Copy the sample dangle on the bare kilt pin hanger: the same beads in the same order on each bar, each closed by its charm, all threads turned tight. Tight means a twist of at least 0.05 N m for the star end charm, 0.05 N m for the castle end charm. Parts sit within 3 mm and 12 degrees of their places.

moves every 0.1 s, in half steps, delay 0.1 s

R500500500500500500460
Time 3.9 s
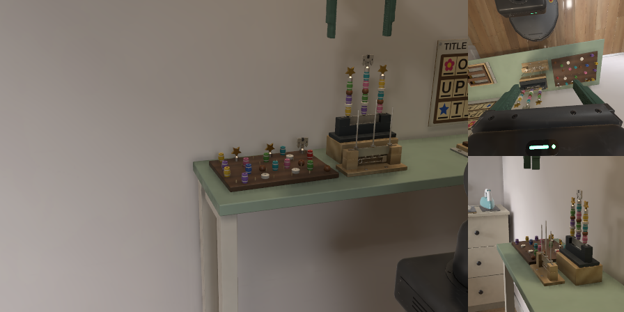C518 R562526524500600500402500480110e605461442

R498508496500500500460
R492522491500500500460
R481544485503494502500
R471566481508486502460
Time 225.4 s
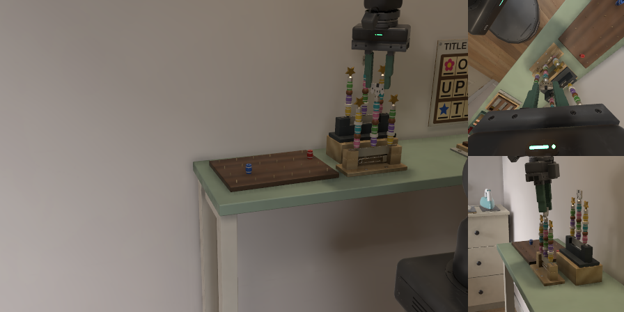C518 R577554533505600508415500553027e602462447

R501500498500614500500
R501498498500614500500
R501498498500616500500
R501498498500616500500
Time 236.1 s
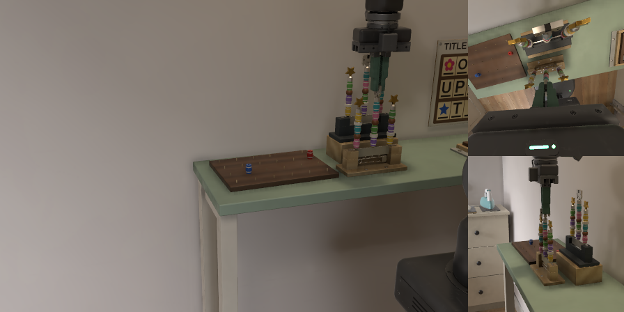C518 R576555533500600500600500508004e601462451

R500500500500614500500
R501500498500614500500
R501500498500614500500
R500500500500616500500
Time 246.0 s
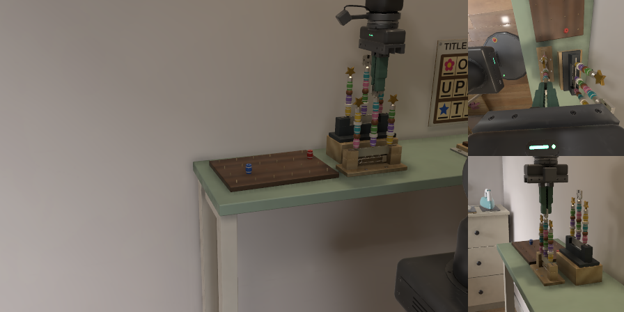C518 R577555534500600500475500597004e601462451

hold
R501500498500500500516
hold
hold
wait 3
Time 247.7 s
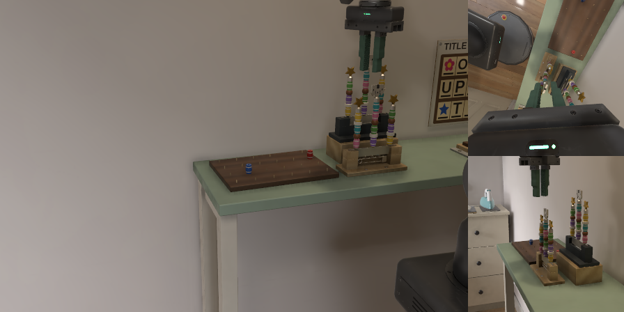C518 R569544529501600500429500570020e603461446

R446496462499432502500
R446498462497430501500
R446504462500430500500
R446508465500432500500
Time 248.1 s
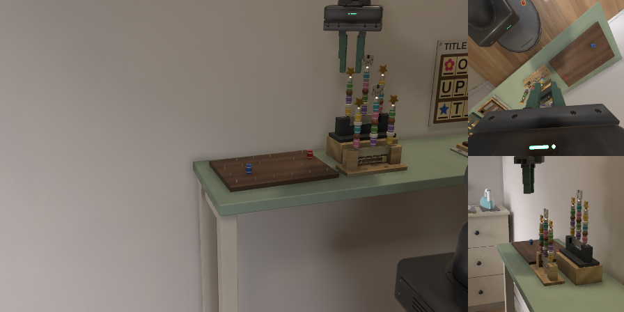C518 R557543521501600500403501524020e603461444

R460506473499432502500
R475506483499436502500
R489504491499462502500
R497502498500488500500
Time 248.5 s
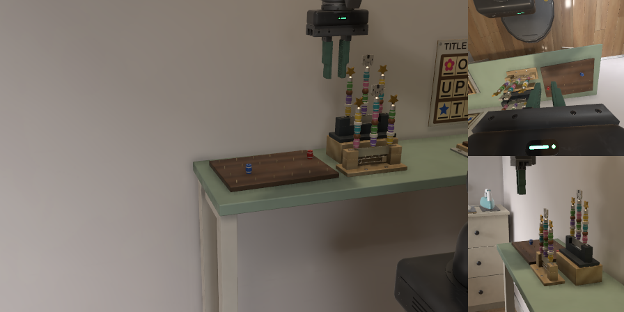C518 R549545515500600500403500476020e602461444

R500500500500498500500
hold
hold
hold
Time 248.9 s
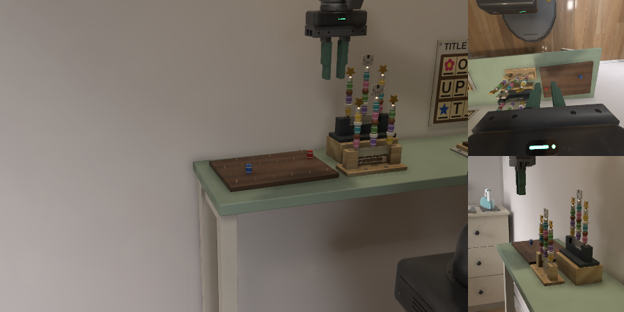C518 R549545515500600500404500473020e602461444

hold
hold
hold
hold
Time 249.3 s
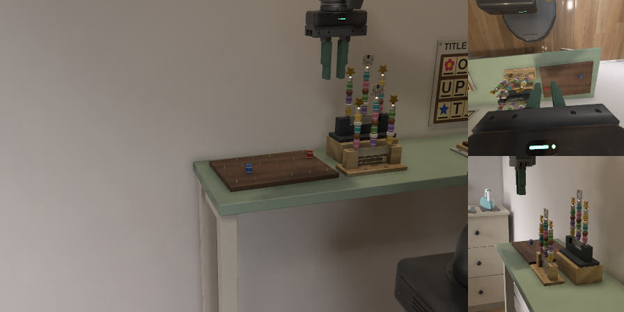C518 R549545515500600500404500474020e602461444

hold
hold
hold
hold
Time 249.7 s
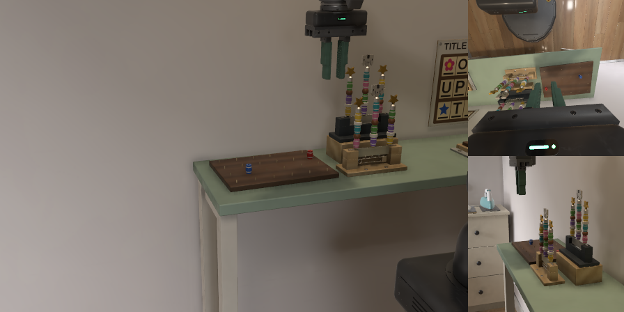C518 R549545515500600500404500474020e602461444

done
